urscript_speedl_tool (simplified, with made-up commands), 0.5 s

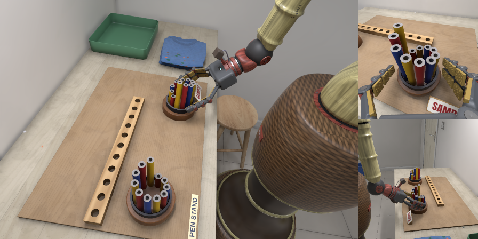R 65 487 528, -79 57 -21, -25 0 97, 114. Camera 553, 8 75 65, 99 -10 0

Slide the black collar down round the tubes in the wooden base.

speedl(in_tool([0.000, 0.001, -0.167, 0.00, 0.00, 0.00]), a=5)
rq_move(26)
